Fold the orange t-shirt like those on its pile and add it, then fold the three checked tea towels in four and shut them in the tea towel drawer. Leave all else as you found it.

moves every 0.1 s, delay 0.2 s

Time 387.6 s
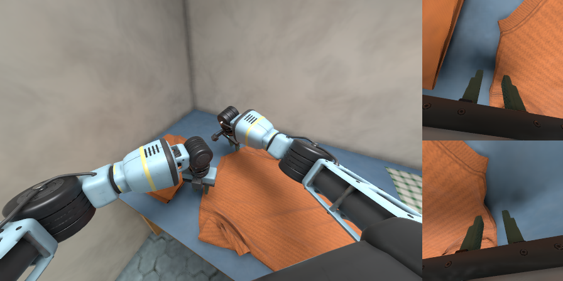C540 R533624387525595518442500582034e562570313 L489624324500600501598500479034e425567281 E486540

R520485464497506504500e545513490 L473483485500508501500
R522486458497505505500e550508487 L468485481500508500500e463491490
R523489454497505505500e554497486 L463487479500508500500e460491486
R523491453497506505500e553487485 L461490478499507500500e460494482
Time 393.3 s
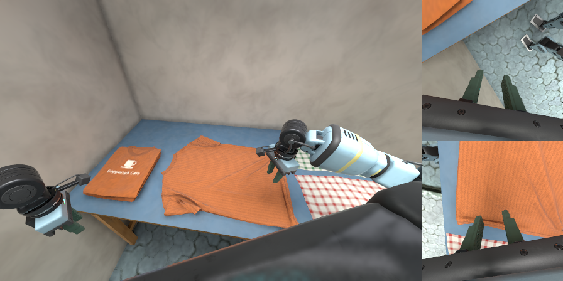C540 R563619335500600500475500597034e625571291 L397619291500600500566500425034e359567225 E486540

B476502431
B478502438
B481502446
B484501455
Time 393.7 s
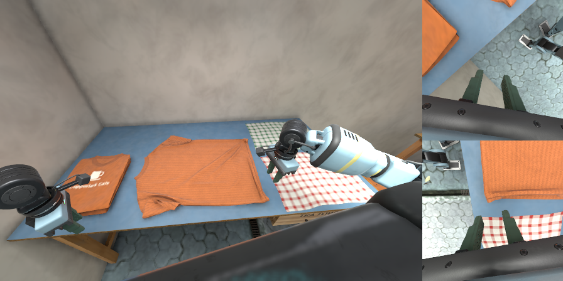C540 R563619335500600500475500597034e625571291 L397619291500600500566500425034e359567225 E486540

B488501465
B492500477
B497500489
hold
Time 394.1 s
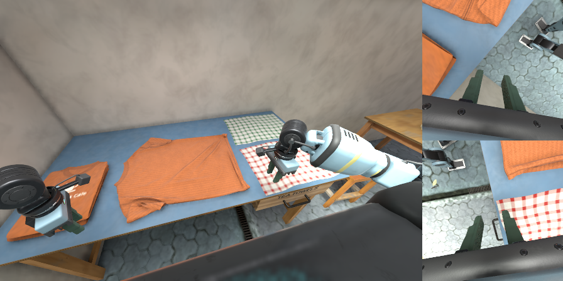C540 R563619335500600500475500597034e625571291 L397619291500600500566500425034e358567225 E486540

hold
hold
hold
hold
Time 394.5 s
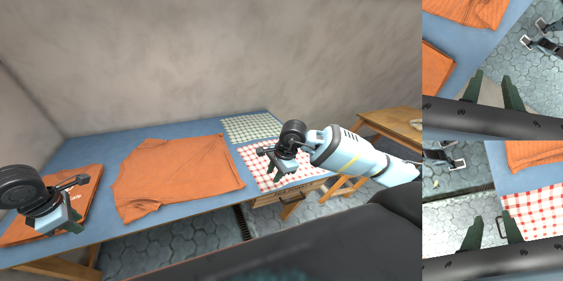C540 R563619335500600500475500597034e625571291 L397619291500600500566500425034e359567225 E486540

hold
hold
E504503
E521516
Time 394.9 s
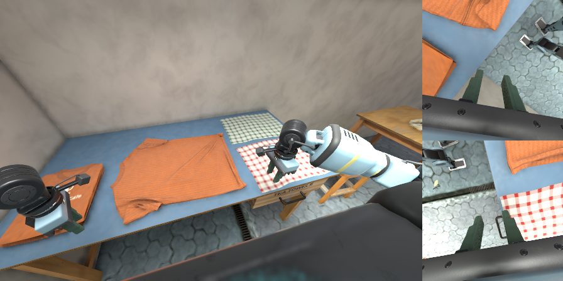C540 R563619335500600500475500597034e625571291 L397619291500600500566500425034e358567225 E486540

E543535
E558546
E551542
hold
